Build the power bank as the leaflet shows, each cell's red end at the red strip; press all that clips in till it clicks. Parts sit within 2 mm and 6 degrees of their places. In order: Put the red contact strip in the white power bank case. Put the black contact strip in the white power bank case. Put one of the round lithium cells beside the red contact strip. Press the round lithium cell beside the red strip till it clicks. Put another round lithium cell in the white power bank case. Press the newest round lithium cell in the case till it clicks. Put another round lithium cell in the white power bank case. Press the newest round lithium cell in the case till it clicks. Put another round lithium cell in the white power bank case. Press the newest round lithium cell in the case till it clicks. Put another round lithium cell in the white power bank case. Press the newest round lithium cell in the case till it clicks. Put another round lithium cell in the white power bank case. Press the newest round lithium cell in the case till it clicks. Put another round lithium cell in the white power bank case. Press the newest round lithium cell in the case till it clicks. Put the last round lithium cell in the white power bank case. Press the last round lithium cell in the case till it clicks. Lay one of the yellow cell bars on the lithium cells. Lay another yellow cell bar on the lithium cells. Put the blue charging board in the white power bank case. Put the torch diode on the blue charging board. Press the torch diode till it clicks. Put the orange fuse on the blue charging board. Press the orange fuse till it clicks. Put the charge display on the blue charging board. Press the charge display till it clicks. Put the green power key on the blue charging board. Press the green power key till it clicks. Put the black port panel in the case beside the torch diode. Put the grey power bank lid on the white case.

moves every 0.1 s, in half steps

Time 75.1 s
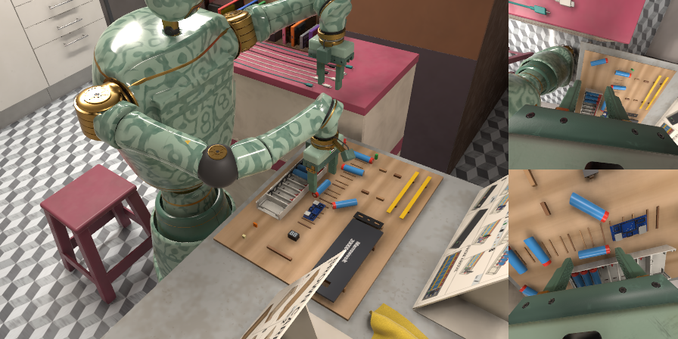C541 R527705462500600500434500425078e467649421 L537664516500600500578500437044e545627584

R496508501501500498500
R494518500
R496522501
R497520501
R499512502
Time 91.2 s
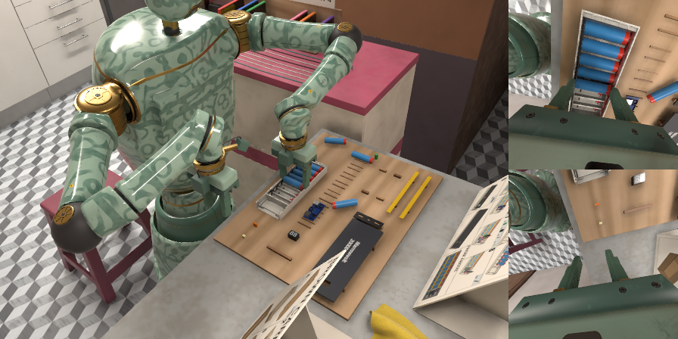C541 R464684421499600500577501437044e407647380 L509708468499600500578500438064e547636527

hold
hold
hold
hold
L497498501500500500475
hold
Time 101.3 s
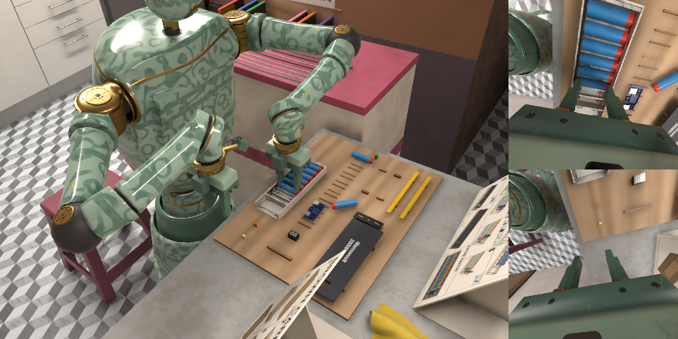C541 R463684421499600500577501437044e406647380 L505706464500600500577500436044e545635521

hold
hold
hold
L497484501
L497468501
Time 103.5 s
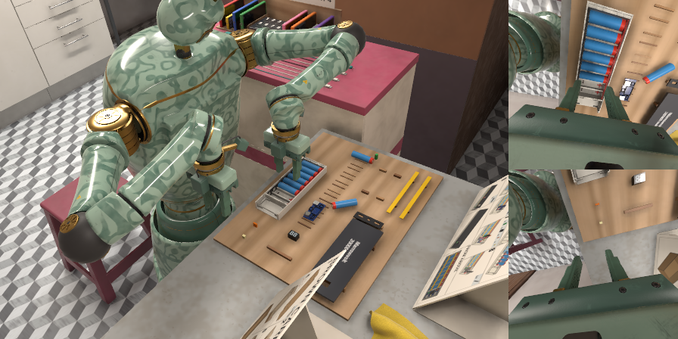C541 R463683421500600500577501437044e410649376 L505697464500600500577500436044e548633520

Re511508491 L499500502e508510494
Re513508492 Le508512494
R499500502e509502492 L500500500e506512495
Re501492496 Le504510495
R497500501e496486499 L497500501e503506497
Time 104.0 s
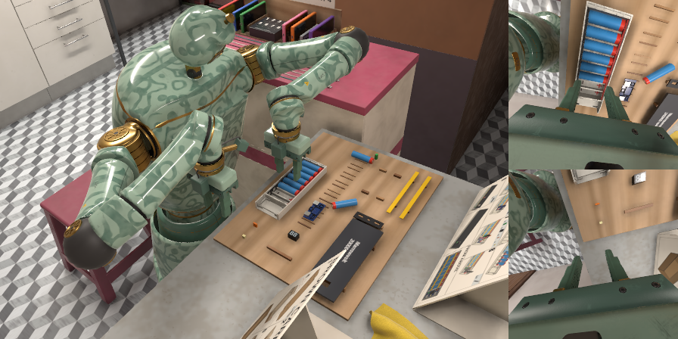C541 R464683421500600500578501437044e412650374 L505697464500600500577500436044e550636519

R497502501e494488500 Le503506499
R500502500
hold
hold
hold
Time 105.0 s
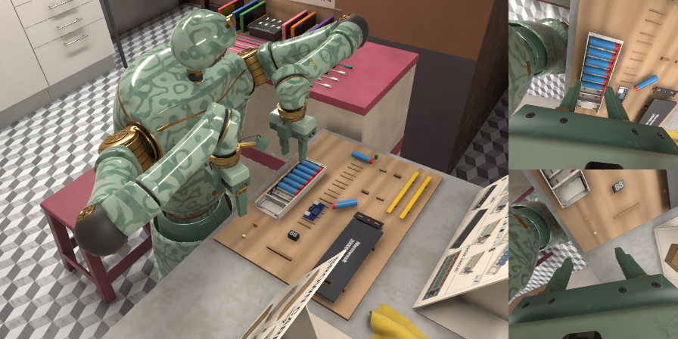C541 R474681425499600500553501415078e422643377 L511688475500600499578499437044e553632533

R600500536500586500500 L554480599502500501500
R600498534501588498500 L549482596
R602498535499588497500 L545484588
R602498535499588497500e574456559 L532490565
R602498535499588497500 L518496537
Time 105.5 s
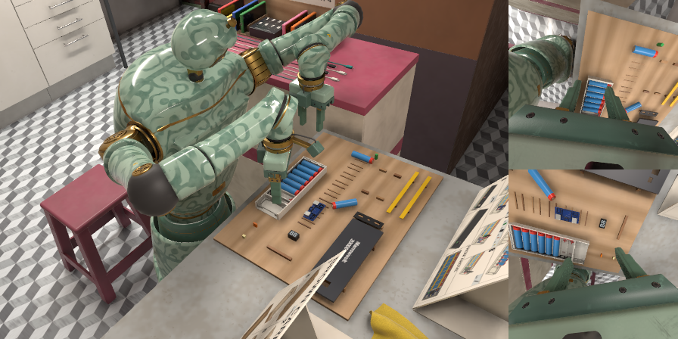C541 R502682434499600500472500404078e445631390 L523684498500600499578500437044e554636563

R601498532499588497500 L508498515
R602500535499588497500 L501498503502500501500
R602510535499588496500
R600524534499586496500 L499500502
R588548528499576497500
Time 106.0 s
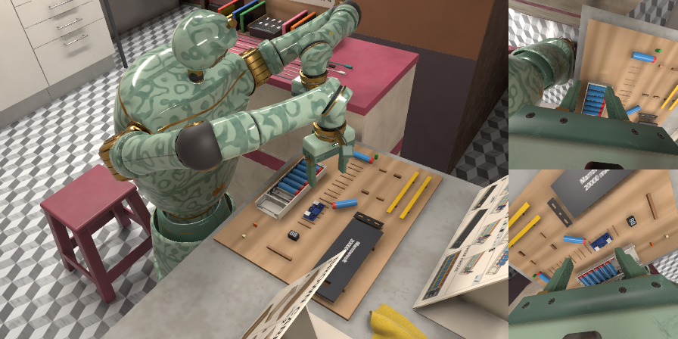C541 R530684443499600500410499457078e465627412 L524684500500600500578501437044e553636565

R568570524501558498500e555550545 Le500500500
R540582513501534496500
R515580505499514497500
R502558501
R499532502501500498500
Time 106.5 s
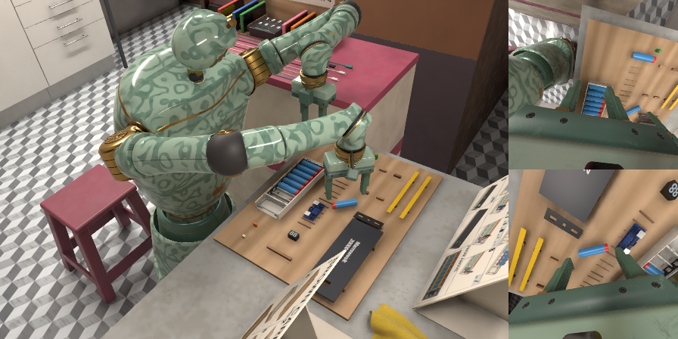C541 R540703446499600499401499485078e474639417 L524684500500600500578500437044e553636565

R499514502
hold
hold
hold
R497506503501498498500
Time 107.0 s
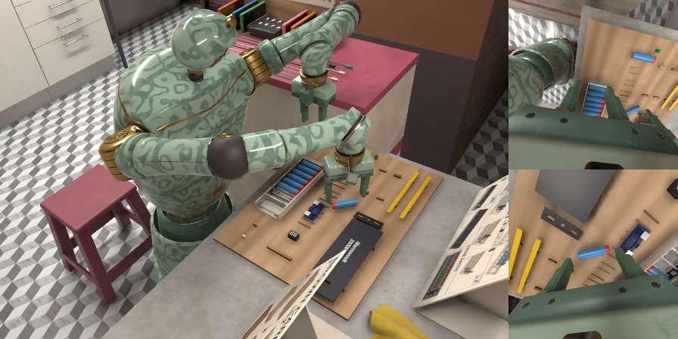C541 R540706447500600500401500485078e474640417 L524684500500600500578500437044e553636565

R496516505
R497520503
R497518501
R498510499
hold
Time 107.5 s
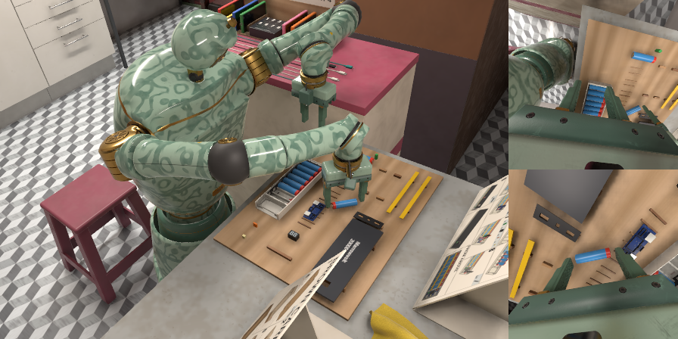C541 R540710447501600500401501484078e475642416 L524684500500600500578501437044e553636565

R500500500
hold
R499498502500498500475
R497498501
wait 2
R500498500
hold
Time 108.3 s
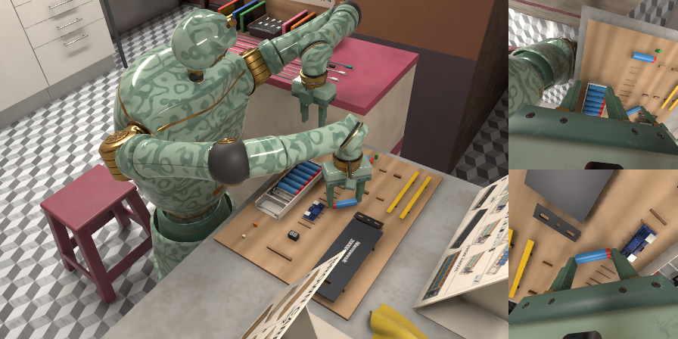C541 R540710447501600500401501483064e475643416 L524684500500600500578500437044e553636565

hold
R498484499
R497468501
R497454503500496500500
R492452504500488500500
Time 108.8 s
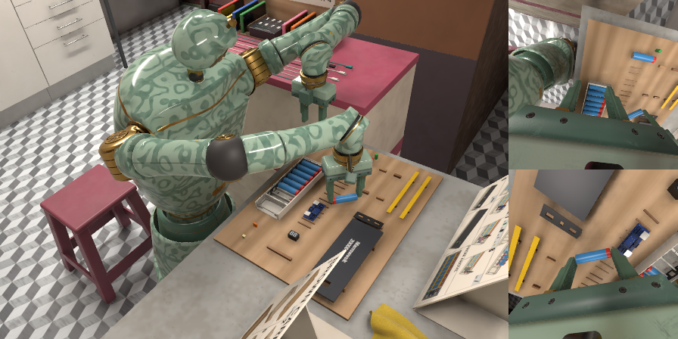C541 R539704447501600500402501482064e474640416 L524684500500600500578500437044e553636565

R480468504500468500500e487480489
R465488510500444500500e486496477
R458498514499428502500e488508473
R453500515499418502500e485516468
R451500516500414500500e485516468
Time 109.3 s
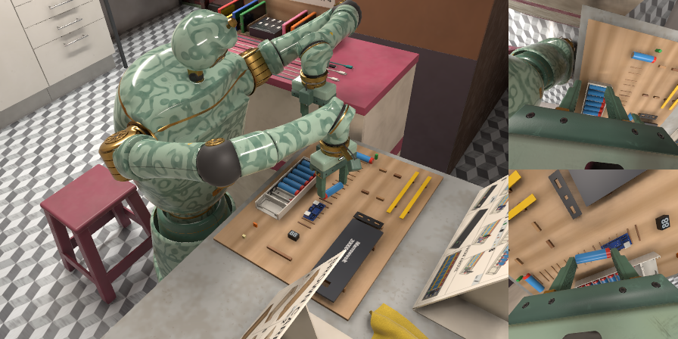C541 R531700450500600500426500433064e470639410 L524684500500600500578500437044e553636565

R451500514500416500500
R451500514499416502500
R451500516499414502500
R451500516499416502500
R451500514499416502500
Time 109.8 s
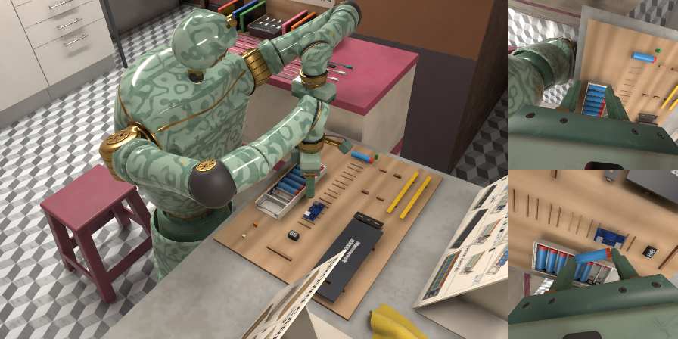C541 R517700454501600500499500400064e466646402 L524684500500600500578500437044e553636565

R451500514499416502500
R451500514500416500500
R453500515500420500500
R458502512499428502500
R472510508499452502500
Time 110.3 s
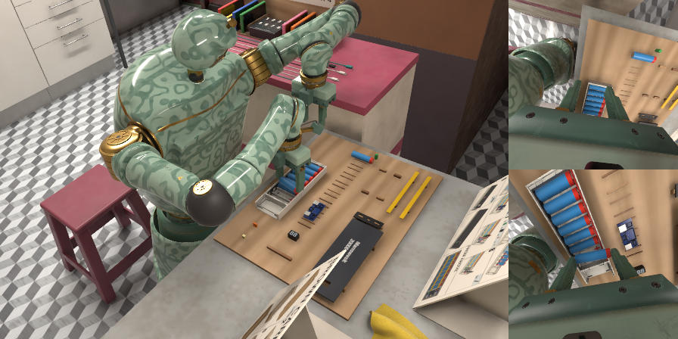C541 R506700457501600500565499424064e464654398 L524684500500600500578501437044e553636565

R486516506499474502500
R492510504
R497502501500498500500
hold
hold
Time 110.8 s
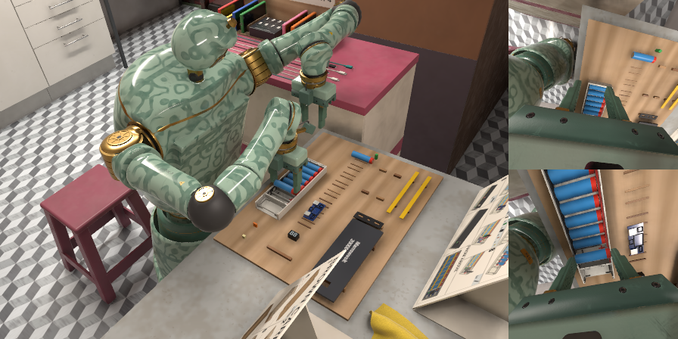C541 R503703458500600500578500437064e464657397 L524684500500600500578500437044e553636565

R496502501
R492508499502502501500
R494516500
R496520501
R497516501
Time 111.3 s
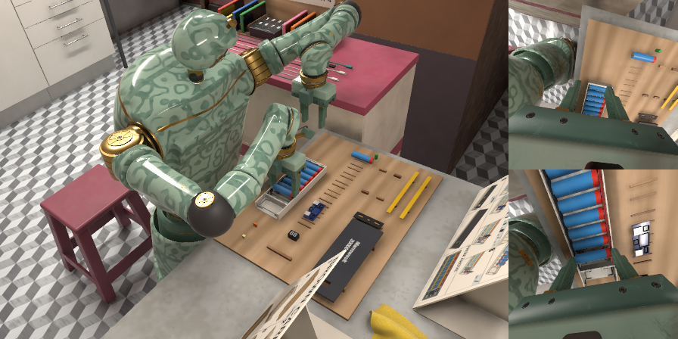C541 R502707458500600501577501437064e464659397 L524684500500600500578501437044e553636565

R500510500
hold
hold
hold
R497498501
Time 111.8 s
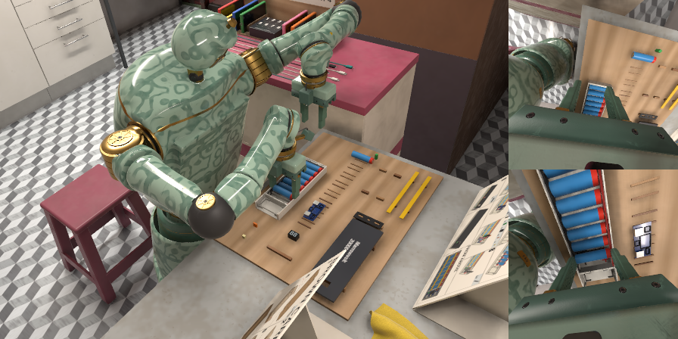C541 R502708458500600501577501437064e464661397 L524684500500600500578500437044e553636565

hold
hold
hold
R499498502500500500510
R499498502500500500505
hold
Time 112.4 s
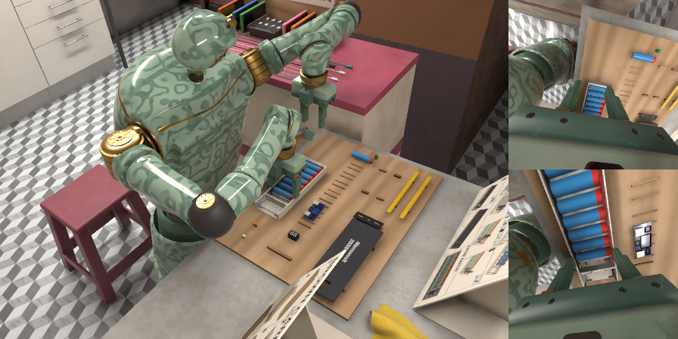C541 R502707459500600501577501436069e464660397 L524684500500600500578500437044e553636565

hold
hold
hold
R498500499500500500475
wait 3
R499502502
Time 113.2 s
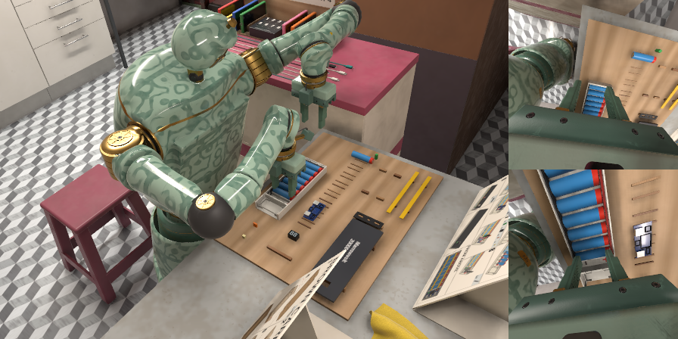C541 R502708458500600501577501436044e464661397 L524684500500600500578500437044e553636565

R499508502
R498514499
R498518499
R498520499
R498522499499500502500
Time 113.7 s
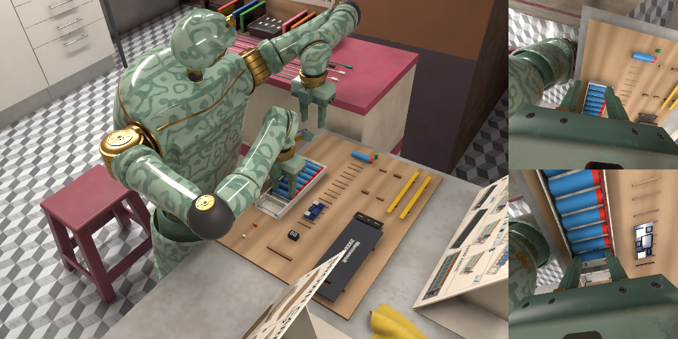C541 R502709459501600501577500436044e464662396 L524684500500600500578500437044e553636565

R498514499
R498502499
R498490499
R497478501
R497476501
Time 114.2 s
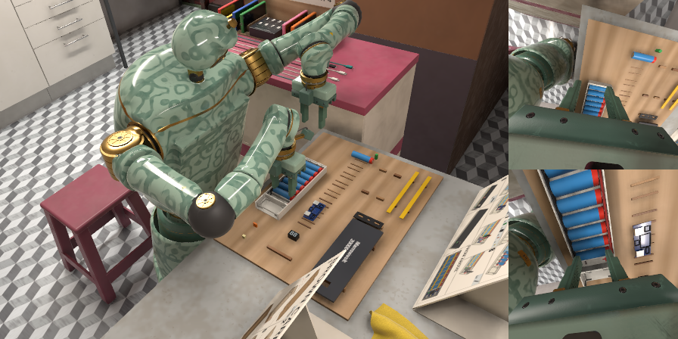C541 R502707458500600500577500436044e464659397 L524684500500600500578501437044e553636565

hold
hold
hold
hold
R495476490 L509490499500500500534
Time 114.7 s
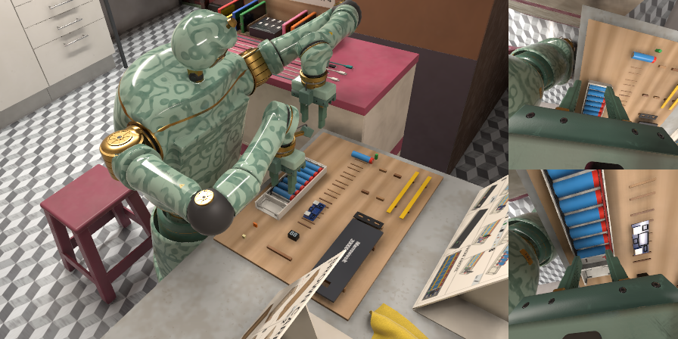C541 R502704458500600500577500437044e464658397 L525684500500600500578501437044e553636565

R490454474 L525484495
R476448444 L556488490
R465452418 L585498485500498500500
R460460401 L603512480500496500500
R458468396 L609528480
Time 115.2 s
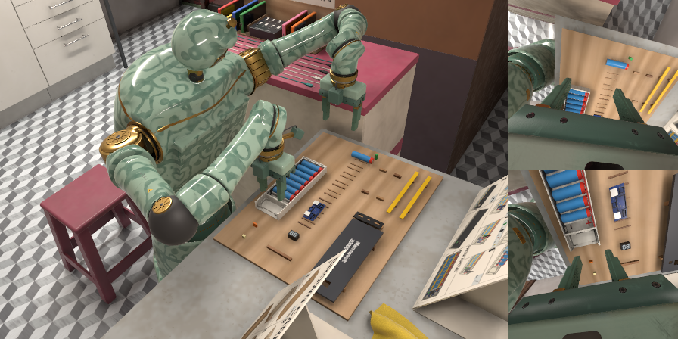C541 R495693441501600501577500436044e449650385 L542683497499600500578501438078e554640566

R456472396 L596550482499498497500
R456472394 L573570488
R459472399 L542578492
R463472406 L516576497
R473480435 L503554499
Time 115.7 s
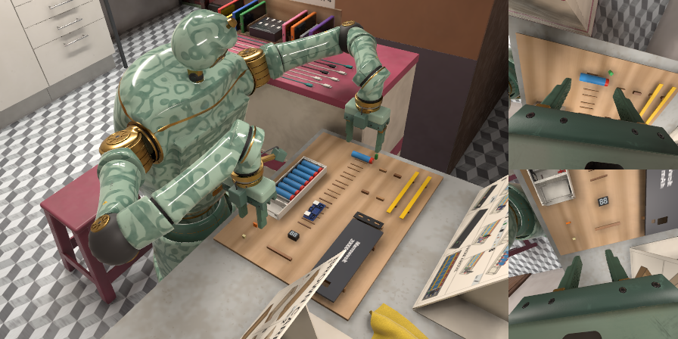C541 R483685412500600501577500437044e424650376 L559701494499600501579501439078e558653565

R482490463 L498530499
R493496483 L499512502
L499504502
R500500500500500500500
hold
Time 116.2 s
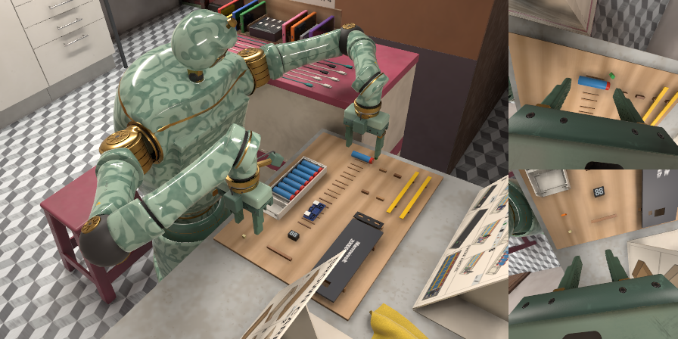C541 R481684407500600501577500437044e420650375 L559705494500600500579500439078e558655565

hold
L499508497
L499516496
L501520498
L500520500
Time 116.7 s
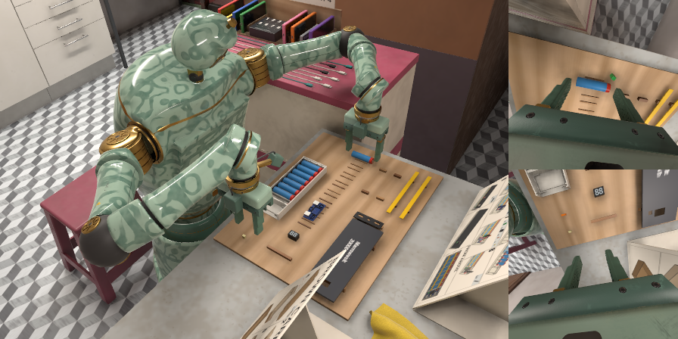C541 R481684407500600500577500437044e420650375 L559709493500600500579501439078e558656565

hold
hold
hold
hold
L498500499500500500475
hold
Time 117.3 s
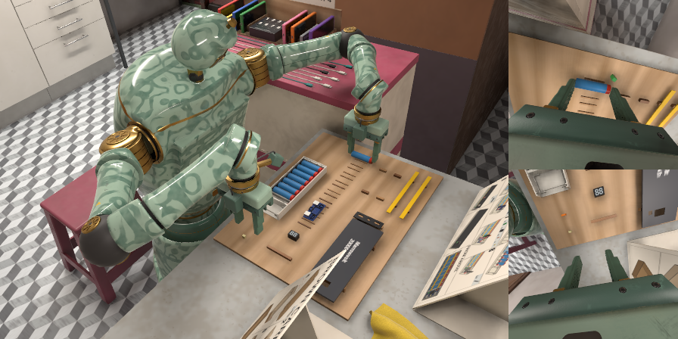C541 R481684407500600500577500437044e420650375 L559710493500600500579500439064e558657565

hold
L499500502
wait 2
L499482502
L498464499
L491454495
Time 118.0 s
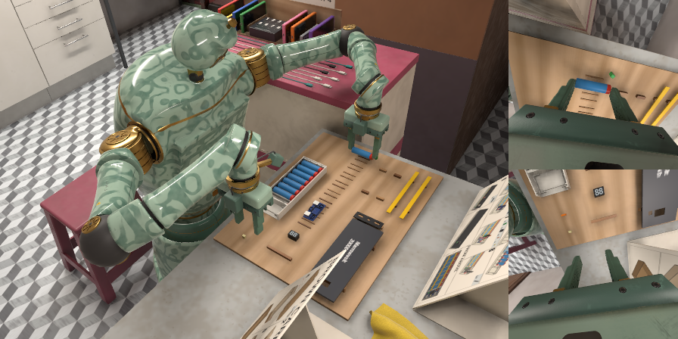C541 R481684407500600500577500437044e420650375 L559706493500600500579500439064e558655565

L478454489
L448470471
L419490451
L402500439
L393500434500502500500
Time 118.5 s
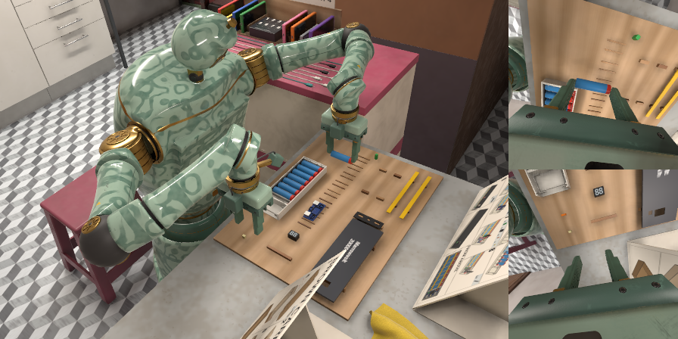C541 R481684407500600500577501437044e420650375 L540700481500600501579500439064e559648552

L388500435
L390500436
L391500434497502501500
L391500434
L393498434497502501500
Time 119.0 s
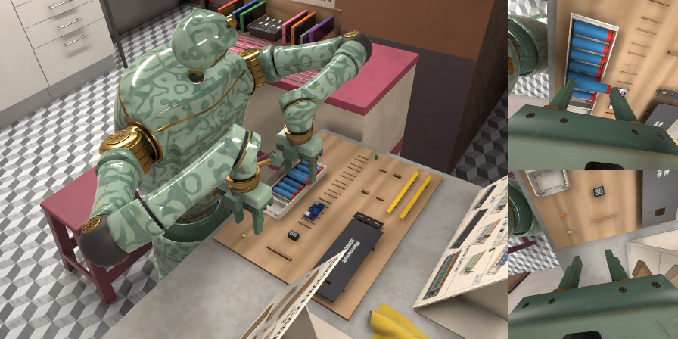C541 R481684407500600500577501437044e420650375 L510700463501600501578500437064e553641523

L402500439
L431510459
L463516478
R499498502 L484510491499502502500
hold
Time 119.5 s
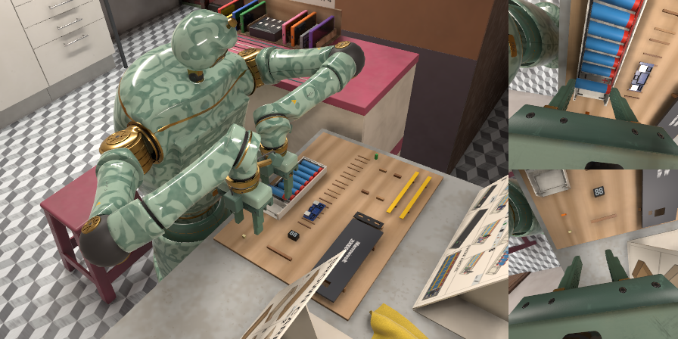C541 R481684407500600500577500437044e420650375 L497703455500600500577500436064e545640506

hold
hold
L504502499498498499500
L509508499
L506514500e506520500
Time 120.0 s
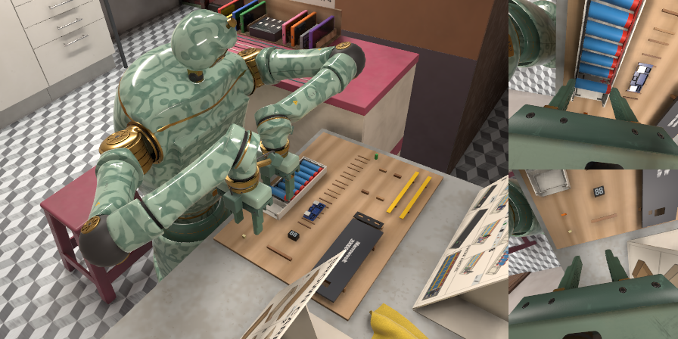C541 R481684407500600500577500437044e420650375 L498704454500600499578500437064e546641507

L502518501
L499516502
L497510501
hold
hold
hold
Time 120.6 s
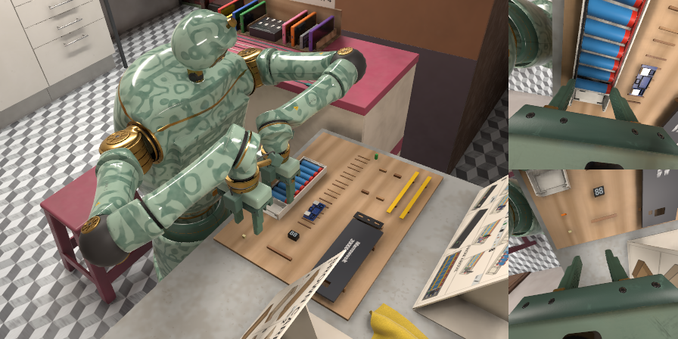C541 R481684407500600500577500437044e420650375 L498707454500600499578500437064e547645506

L500498500500500500510
L500498500500500500505
hold
hold
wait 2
L499500502500500500475
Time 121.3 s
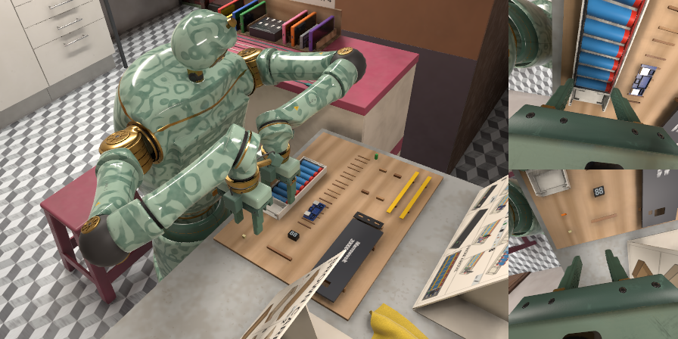C541 R481684407500600500577500437044e420650375 L498707454500600500578500437069e547644506

hold
hold
hold
L499502502
L503510505
L504516508
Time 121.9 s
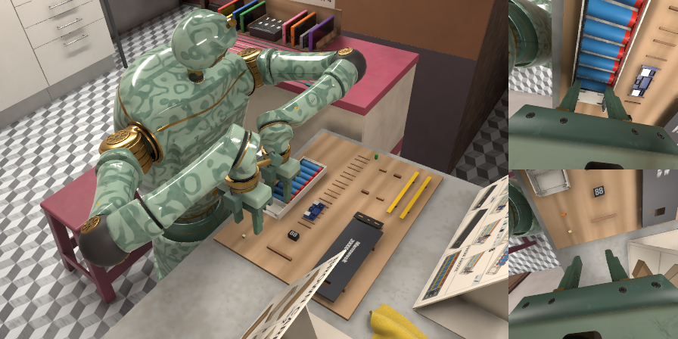C541 R481684407500600500577500437044e420650375 L498708455500600499578500437044e547645507

L504522508
L505526506
hold
L505520506
L505506506
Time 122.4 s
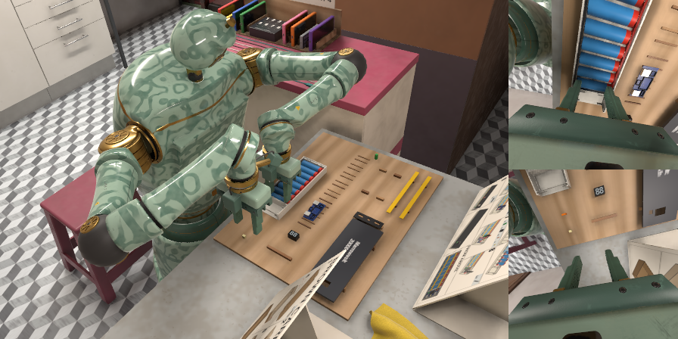C541 R481684407500600500577500437044e420650375 L498708455498600498578500437043e548646508

L505494506
L501482504
L497478501
hold
hold
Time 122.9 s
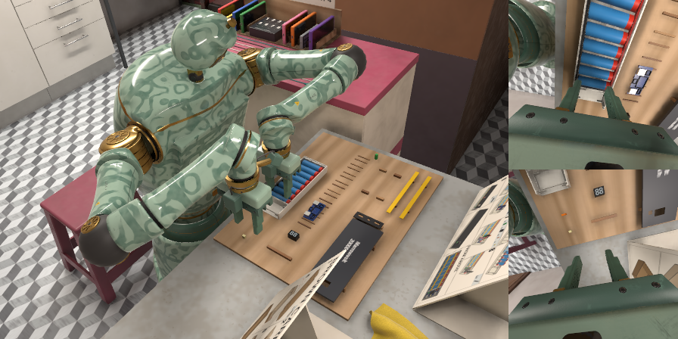C541 R481684407500600500577500437044e420650375 L498705455500600499578500437044e547643508

hold
hold
L489504513
L482508524502502501500
L486510519
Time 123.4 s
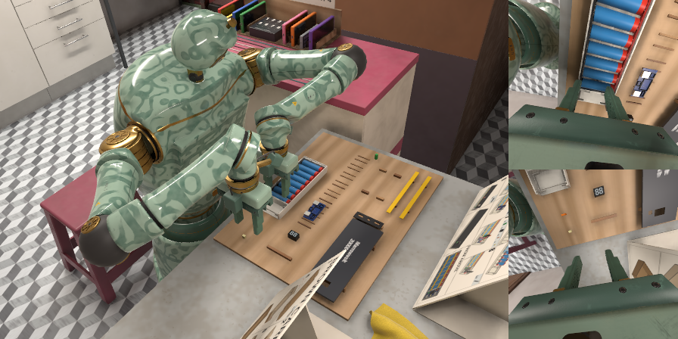C541 R481684407500600500577500437044e420650375 L497706457500600500578500437044e547643508

L494512506500500500500
L497514501
L500510500
L500508500
hold
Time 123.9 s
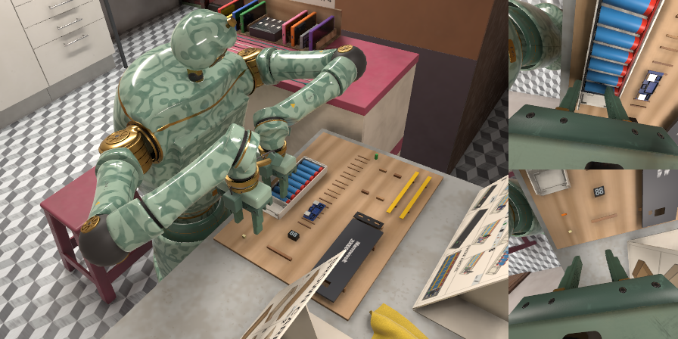C541 R481684407500600500577500437044e420650375 L496708459500600500577500436044e547644508

hold
L500508500501500498496
hold
hold
L503508499498500499500
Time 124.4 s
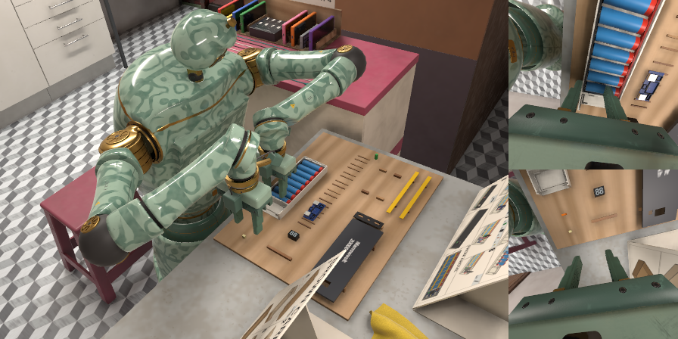C541 R481684407500600500577500437044e420650375 L496708459500600501577501436040e547644507

hold
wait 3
L503504499
L502498501
L500488500
L499478502
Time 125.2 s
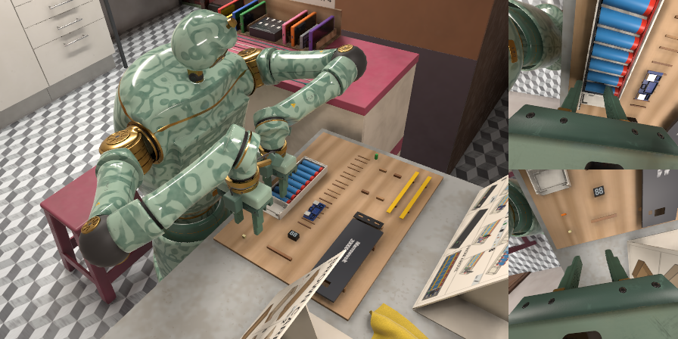C541 R481684407500600501577501437044e420650375 L496707459500600500577501436040e547643508

L497482501
hold
L500500500
hold
hold
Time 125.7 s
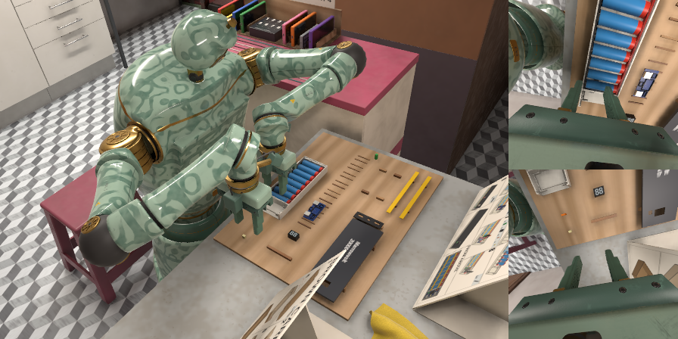C541 R481684407500600500577500437044e420650375 L496705459500600500577500436040e547641508

L498504499
L498510499500498500500
L498514499
L499514502
L499512502
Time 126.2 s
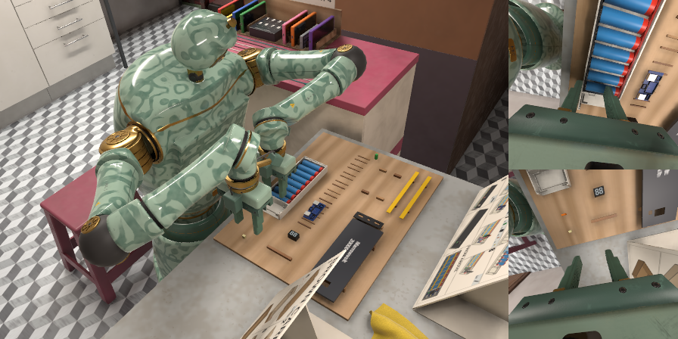C541 R481684407500600500577500437044e420650375 L496707458500600500578500437040e547643507

L500510500
hold
hold
hold
hold
L500510500499500497496
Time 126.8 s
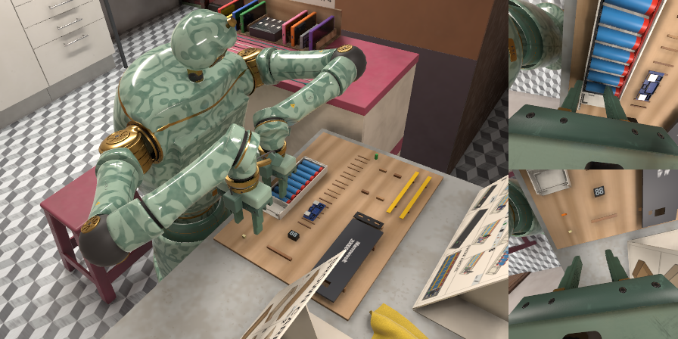C541 R481684407500600500577500437044e420650375 L496708458499600500578501437039e547643507

hold
L503510499
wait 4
L503504499
L503500499
L502488501
